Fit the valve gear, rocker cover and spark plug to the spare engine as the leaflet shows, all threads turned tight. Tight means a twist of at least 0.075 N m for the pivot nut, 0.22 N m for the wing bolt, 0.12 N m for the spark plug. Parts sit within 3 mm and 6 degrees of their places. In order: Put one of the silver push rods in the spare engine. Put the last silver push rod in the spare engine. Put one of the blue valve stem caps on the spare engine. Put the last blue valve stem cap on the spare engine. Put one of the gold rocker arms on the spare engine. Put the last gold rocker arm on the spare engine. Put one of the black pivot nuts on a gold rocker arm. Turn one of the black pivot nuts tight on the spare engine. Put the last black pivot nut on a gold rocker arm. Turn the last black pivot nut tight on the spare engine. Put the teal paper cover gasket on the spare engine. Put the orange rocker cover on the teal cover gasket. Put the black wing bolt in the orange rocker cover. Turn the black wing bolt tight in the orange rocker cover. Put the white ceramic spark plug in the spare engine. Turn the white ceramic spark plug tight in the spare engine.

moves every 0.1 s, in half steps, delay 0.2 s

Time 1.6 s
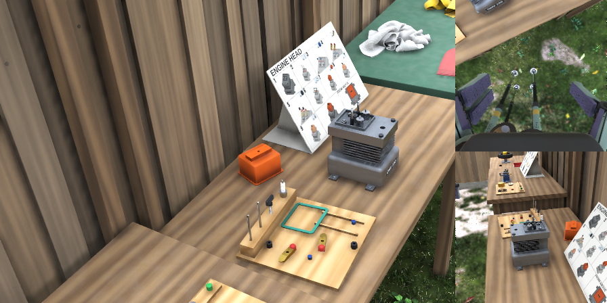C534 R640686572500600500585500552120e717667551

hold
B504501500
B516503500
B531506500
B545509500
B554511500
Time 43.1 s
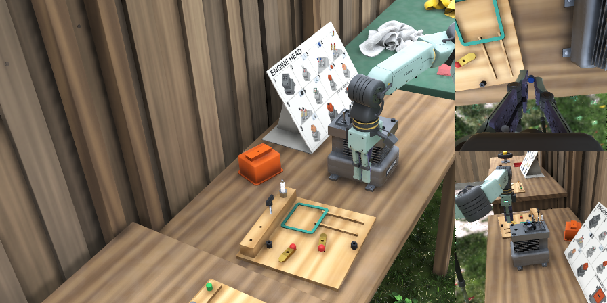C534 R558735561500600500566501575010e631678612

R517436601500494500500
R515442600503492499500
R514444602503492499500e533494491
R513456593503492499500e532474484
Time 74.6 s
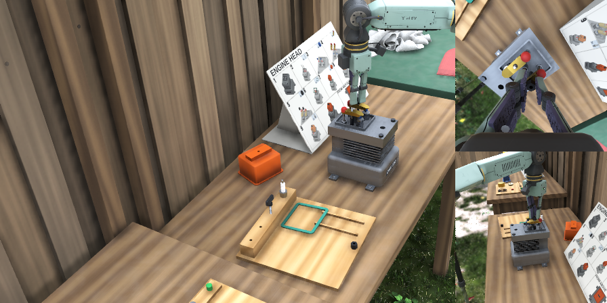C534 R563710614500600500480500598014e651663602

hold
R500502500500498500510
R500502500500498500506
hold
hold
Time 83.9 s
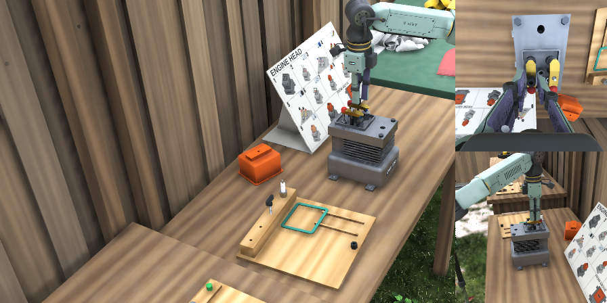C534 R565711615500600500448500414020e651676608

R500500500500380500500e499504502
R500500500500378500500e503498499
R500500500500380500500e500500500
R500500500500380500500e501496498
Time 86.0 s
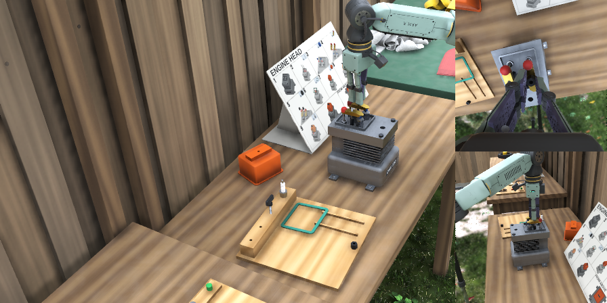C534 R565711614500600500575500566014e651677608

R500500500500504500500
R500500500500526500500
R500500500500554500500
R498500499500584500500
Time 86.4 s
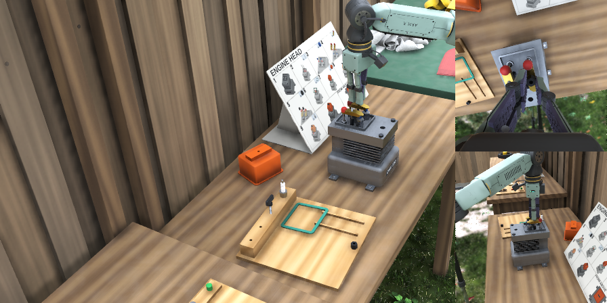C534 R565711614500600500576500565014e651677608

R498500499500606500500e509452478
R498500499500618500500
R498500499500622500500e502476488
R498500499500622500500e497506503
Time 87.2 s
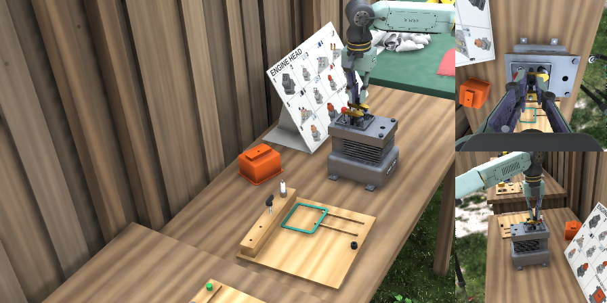C534 R565711614500600500576500436014e653668604

R499500502500622500500e499502502
R499500502500622500500e501496498
R499500502500622500500e497502501
R499500502500622500500e501498498
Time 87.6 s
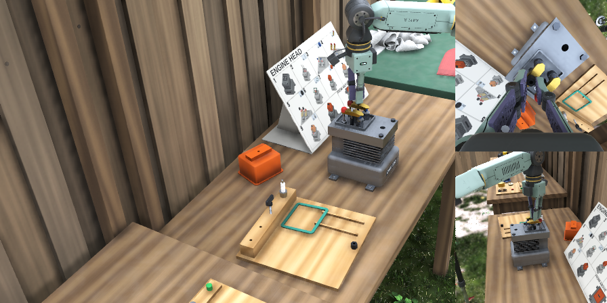C534 R565711615500600500500500400014e653668604

R501500503500622500500e500502500
R501500503500620500500e502500501
R501500503500624500500e503498499
R502500501500624500500e502502501
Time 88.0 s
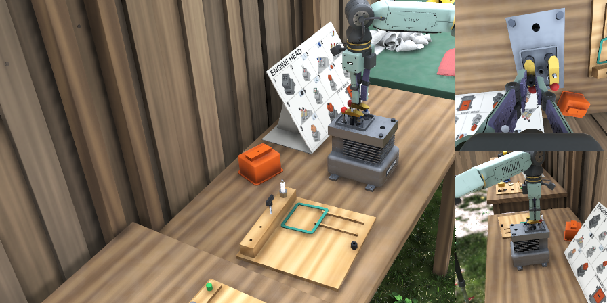C534 R565711615500600500424500435014e653667604

R502500501500622500500e503496497
R502500501500622500500e500500500
R502500501500622500500e503498499
R502500501500620500500e503500499
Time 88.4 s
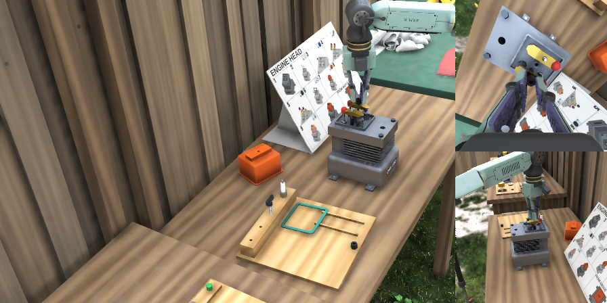C534 R565711615500600500401500516014e653667604

R503500499500618500500
R501500498500598500500e505472482
R500500500500576500500
R500500500500542500500
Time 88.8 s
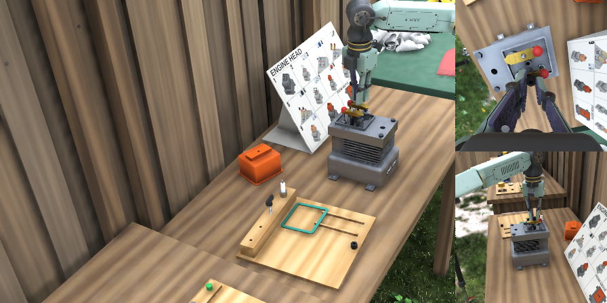C534 R565711615500600500448500585014e654666603

hold
hold
R500500500500500500500
R500500500500500500510
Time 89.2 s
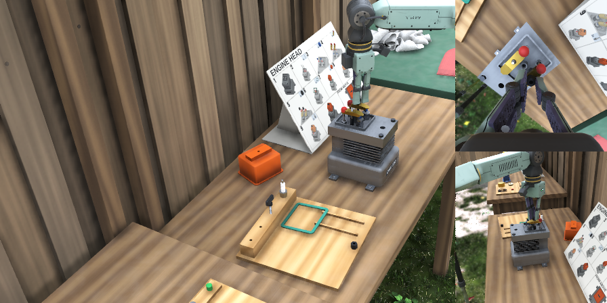C534 R566711615500600500481500598014e654662600

R500500500500500500506
hold
hold
R500500500500496500500
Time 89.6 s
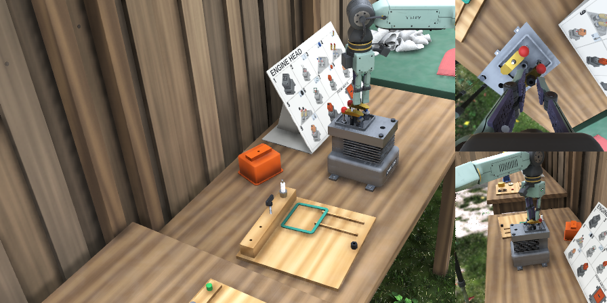C534 R566711615500600500481500598023e654662600

R500500500500474500500
R500500500500446500500
R497500501500416500500
R496500500500392500500e491548529
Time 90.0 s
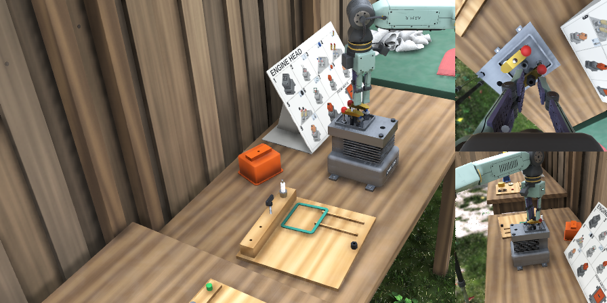C534 R566711615500600500470500595020e654663601

R498500499500384500500
R499500497500378500500
R500500500502378501500
R500502500502378501500e493518508
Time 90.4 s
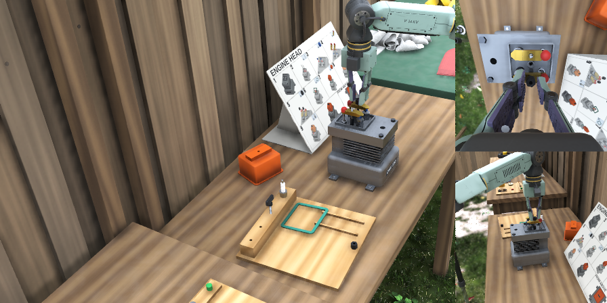C534 R565711615500600499412500548020e653671606

R500502500501380498500e498500499
R501500498501378498500e501496498
R500500500500376500500e500500500
R500500500500380500500e502502501
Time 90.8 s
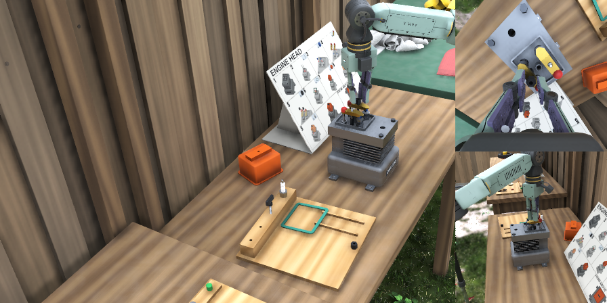C534 R565711615500600500407500464020e651676608

R500500500500380500500e503494497
R500500500500378500500e502502501
R500500500500380500500e500500500
R500500500500378500500e497506503
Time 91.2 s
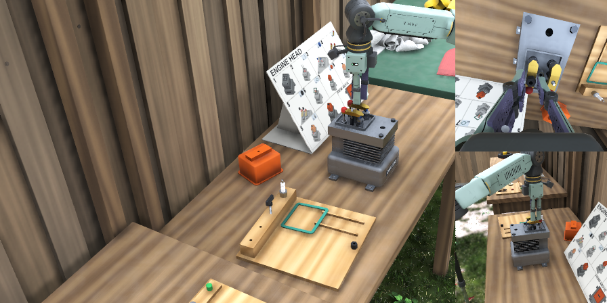C534 R565711615500600500467500405020e651675608

R500500500500376500500e500500500
R500500500500378500500e499504502
R500500500500380500500e503494497
R500500500500378500500e499504502
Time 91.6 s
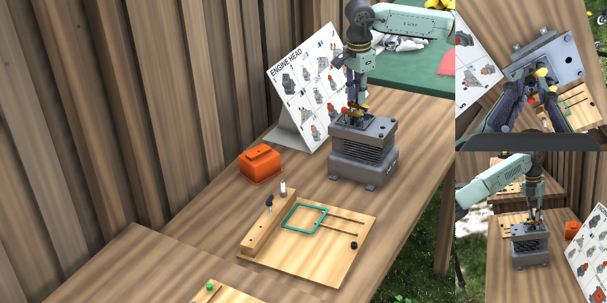C534 R565711615500600500551500414020e651676608

R502500501500380500500e501498498
R500500500500378500500e500500500
R501500498500380500500e501494498
R501500498500382500500e501506503
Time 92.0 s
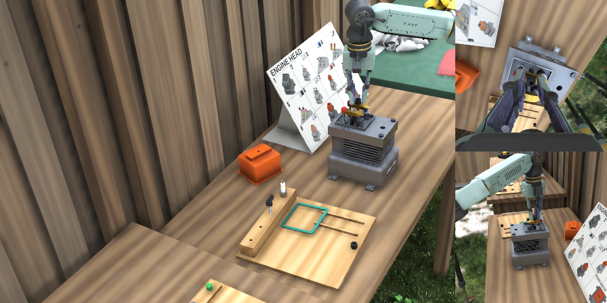C534 R565711615500600500599500483020e651676608

R503500499500400500500e503494497
R501500498500426500500
R501498498500460500500
R500500500500484500500
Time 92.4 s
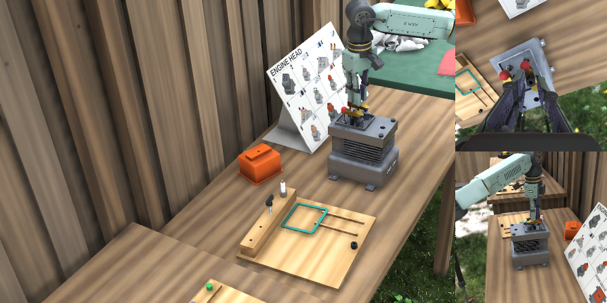C534 R565711615500600500583500556020e652676608

hold
hold
R500500500500500500480
hold
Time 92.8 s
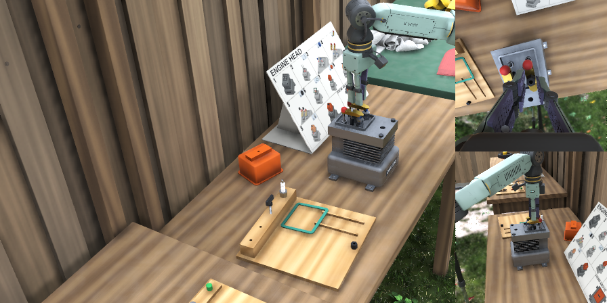C534 R566711614500600500575500566020e652676608

hold
hold
hold
hold
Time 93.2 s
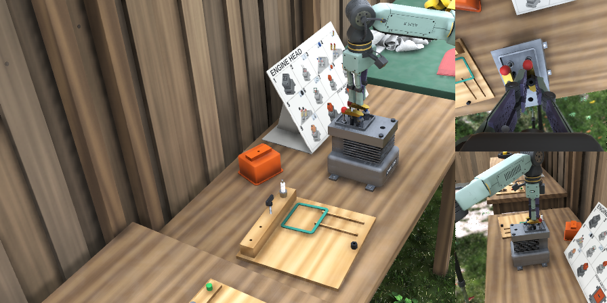C534 R565711614500600500575500566014e652676608

R500500500500506500500
R500500500500526500500e505484491
R500500500500552500500
R498500499500586500500
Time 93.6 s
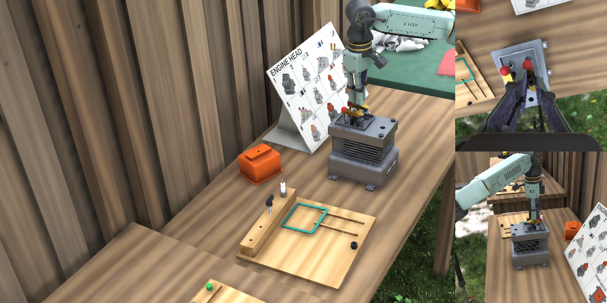C534 R565711614500600500577500563014e652676608

R498500499500608500500
R498500499500616500500e505464482
R498500499500622500500e502480490
R497500501500620500500e497502503
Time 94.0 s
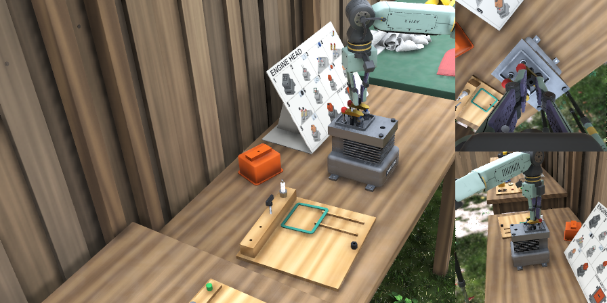C534 R565711614500600500600500504014e653670605

R497500501500620500500e497504503
R499500502500620500500e497502501
R499500502500620500500e499504502
R499500502500622500500e501496498
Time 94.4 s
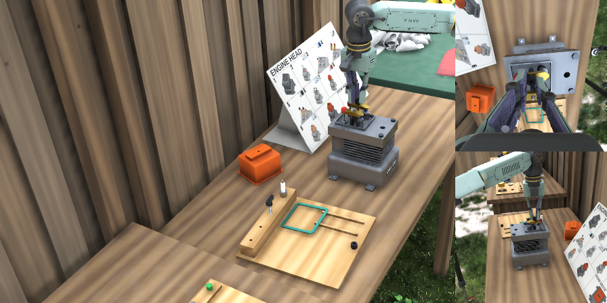C534 R565711614500600500569500427014e653668604

R499500502500622500500e497500501
R499500502500624500500e501496498
R499500502500624500500e499502502
R501500503500624500500e500500500
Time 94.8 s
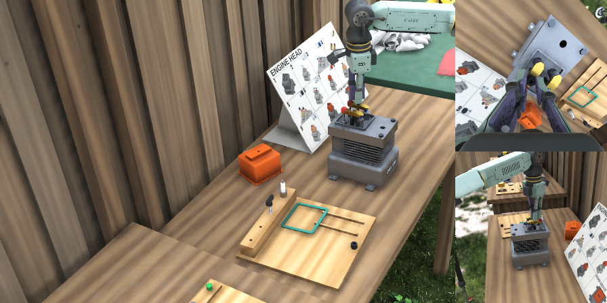C534 R565711615500600500490500401014e653668604

R501500503500620500500e503500499
R502500501500622500500e502502501
R502500501500624500500e503496497
R502500501500622500500e502502501
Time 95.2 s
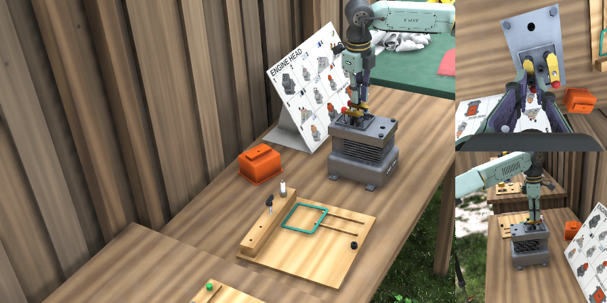C534 R565711615500600500417500444014e653668604

R502500501500620500500e503500499
R502500501500622500500e503500499
R503500499500622500500e502502501
R501500498500622500500e503496497
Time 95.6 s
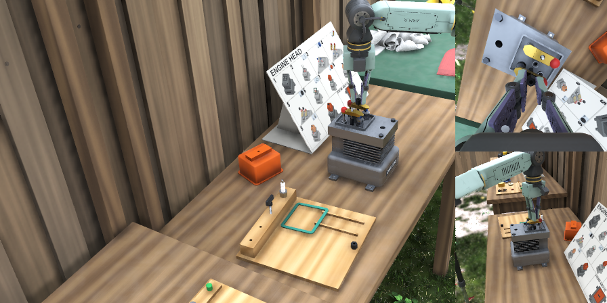C534 R565711615500600500404500527014e653668604

R501500498500618500500
R501500498500600500500
R500500500500572500500e504486491
R500500500500540500500
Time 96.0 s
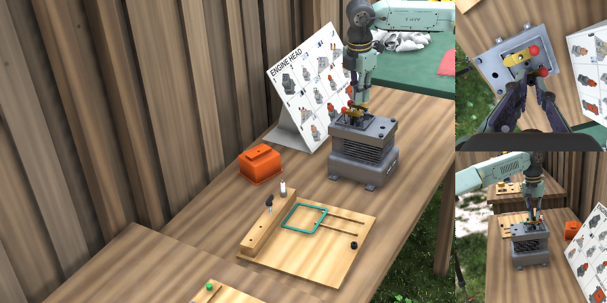C534 R566711615500600500457500590014e654665603

R500500500500516500500
hold
hold
R500500500500500500510
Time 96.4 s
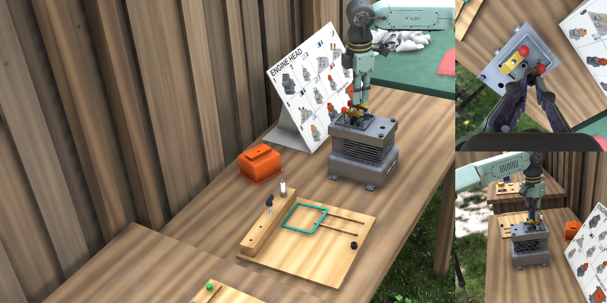C534 R566711615500600500481500598014e654663601

R500500500500500500506
hold
hold
R500500500500496500500
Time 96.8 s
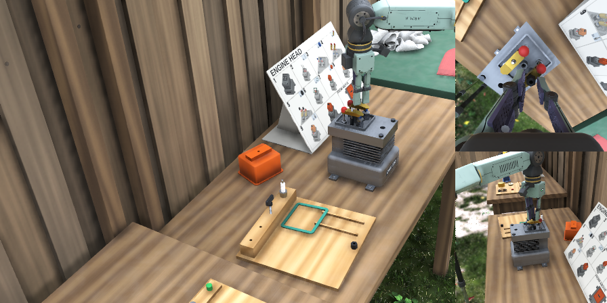C534 R566711615500600500481500598020e654663601

R500500500500476500500
R497500501500450500500
R497500501500420500500e493540523
R498500499500398500500
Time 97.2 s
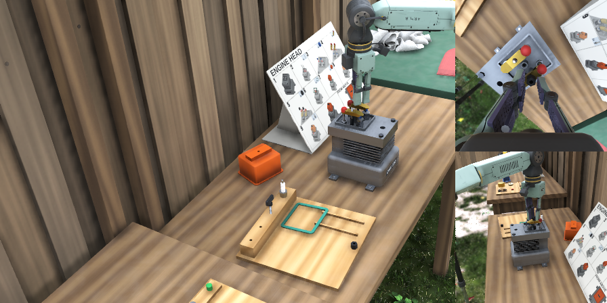C534 R566711615500600500470500595020e654664602

R498502499500384500500
R498500499500384500500
R500500500500384500500e493526512
R500500500500382500500e495514507
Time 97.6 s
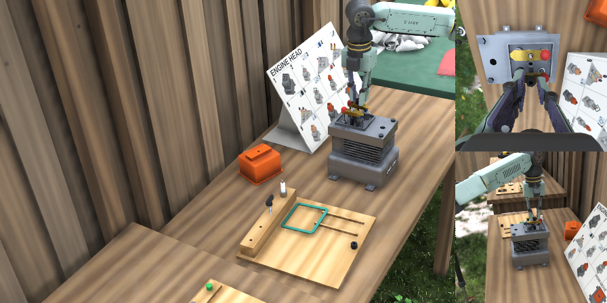C534 R565711615500600500414500551020e652672606

R501500498500382500500e497500501
R499500497500384500500e499502502
R500500500500382500500e503498499
R500502500500380500500e500502500
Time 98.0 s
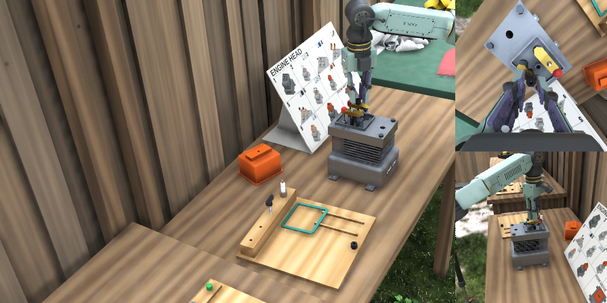C534 R565711615500600500404500472020e651676608

R500500500500384500500e501498498
R500500500502384501500e500500500
R500500500502384501500e503492497
R500500500500382500500e499502502
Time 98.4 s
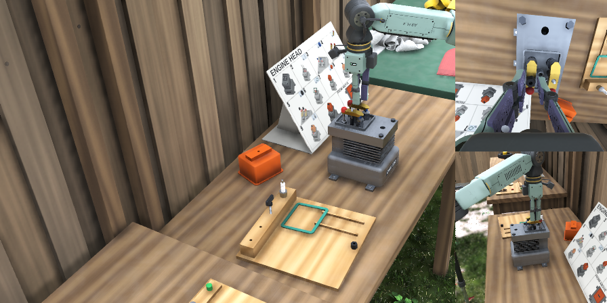C534 R565711615500600500457500410020e651676608

R500500500500382500500e501496498
R500500500500382500500e499506502
R501500498500384500500e501498498
R499500497500386500500e497506503
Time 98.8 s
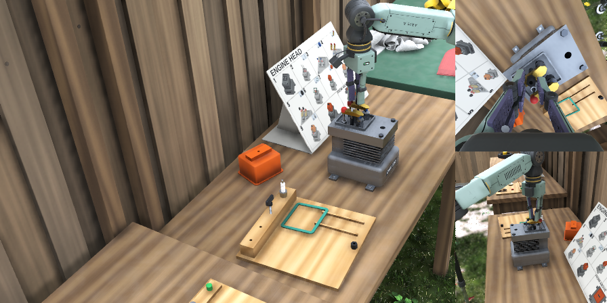C534 R565711615500600500538500408020e651676608

R500500500500406500500e496508505
R501500498500430500500e499492497
R500500500500462500500
R500500500500486500500
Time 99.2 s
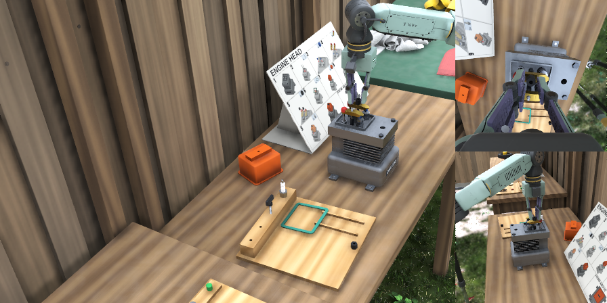C534 R565711614500600500590500457020e651677609

R500500500
hold
hold
hold
R500500500500500500480
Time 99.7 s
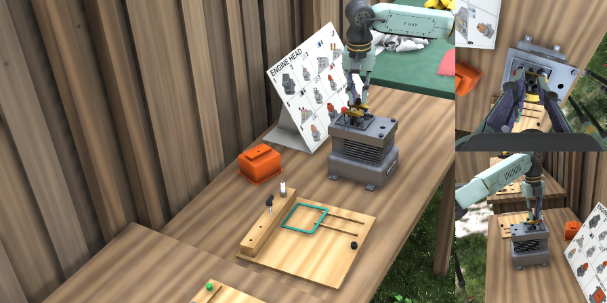C534 R565711614500600500595500468020e652675608

hold
hold
hold
hold
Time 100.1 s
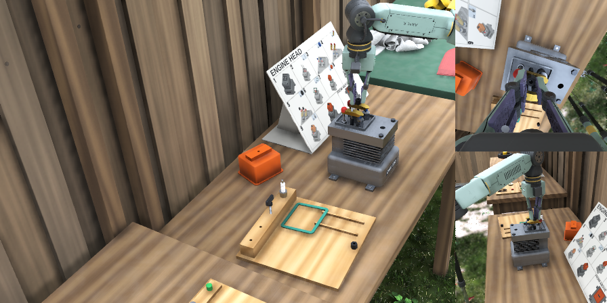C534 R565711614500600500595500468014e652675608

hold
R500500500500514500500
R500500500500536500500e504478491
R499500502500566500500
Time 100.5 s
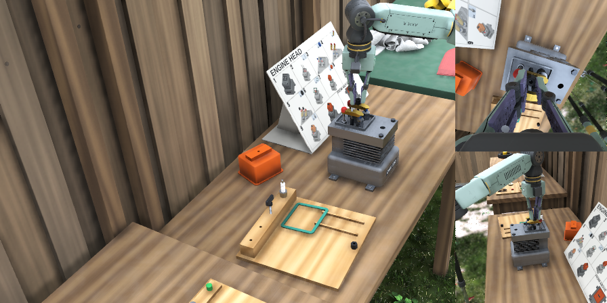C534 R565711614500600500594500467014e652675608

R499500502500592500500
R499500502500610500500e504470484
R499500502500616500500e501484492
R499500502500618500500e500492496
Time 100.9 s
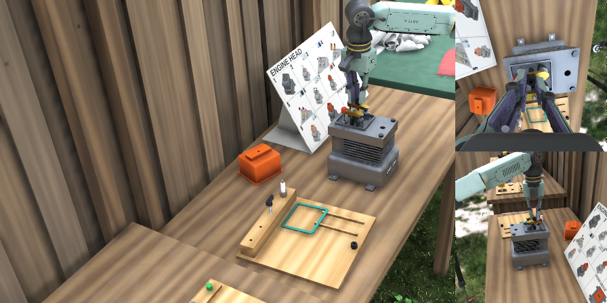C534 R565711614500600500565500424014e653670605

R499500502500616500500e499494497
R499500502500616500500e497502501
R501500503500618500500e500500500
R501500503500616500500e499504502
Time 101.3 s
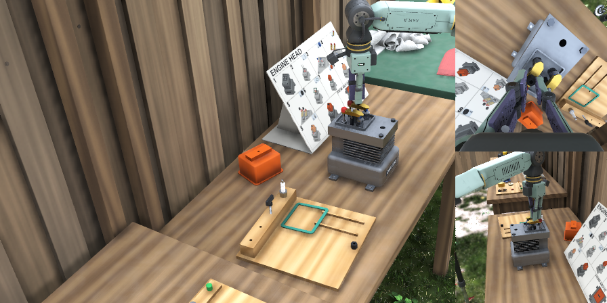C534 R565711615500600500487500401014e653667604

R502500501500618500500e501494496
R502500501500618500500e500498500
R502500501500616500500e500500500
R502500501498618499500e500500500
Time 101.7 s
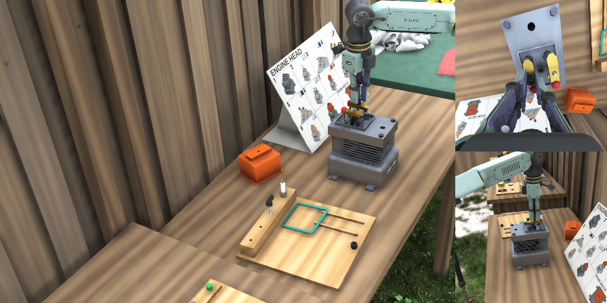C534 R565711615500600500418500442014e653667604

R502500501498618499500e499506502
R502500501500616500500e502500501
R503500499500618500500e501504503
R501500498500618500500e502490494
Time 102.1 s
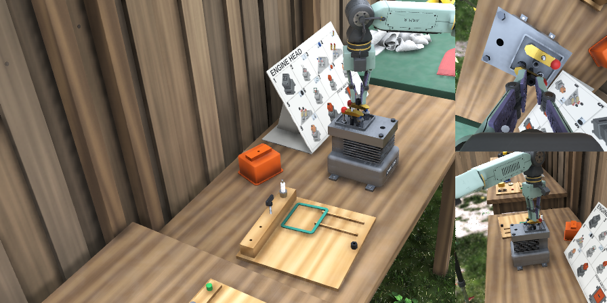C534 R565711615500600500402500522014e653668604

R501500498500618500500e501494496
R501500498500606500500e502492494
R501500498500586500500
R500500500500556500500
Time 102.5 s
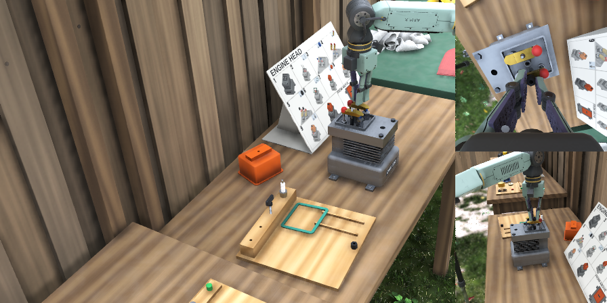C534 R566711615500600500450500587014e654667603

R500500500500528500500
hold
hold
R503500499500500500509
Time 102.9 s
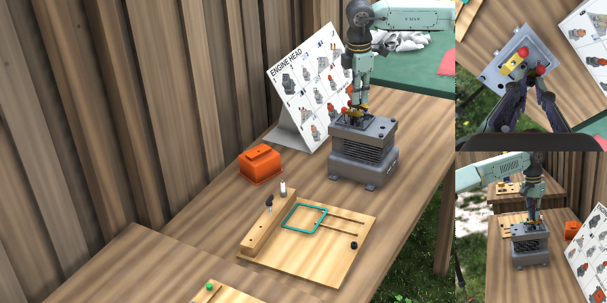C534 R565711615500600500482500598014e654664602

hold
hold
R502500501
hold
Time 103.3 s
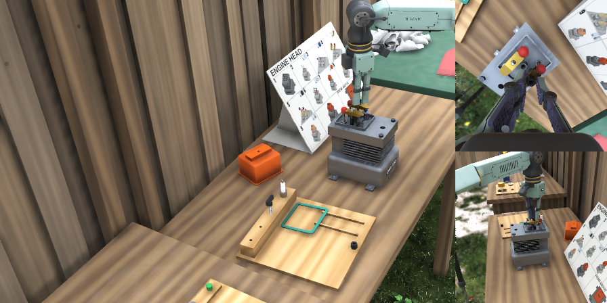C534 R566711615500600501482499598020e654664602

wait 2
R498486499
R498472495498496499500
R495466479500484500500
R492472460500468500500
